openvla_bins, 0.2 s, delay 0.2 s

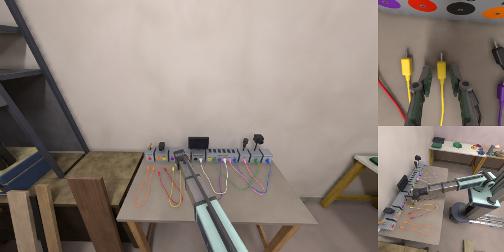R -72 345 1058, -4 65 76, 99 -6 10, 30. Base. Camera 1691, 0 -86 -50

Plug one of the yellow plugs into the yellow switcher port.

128 128 128 128 128 128 5 128 128 128
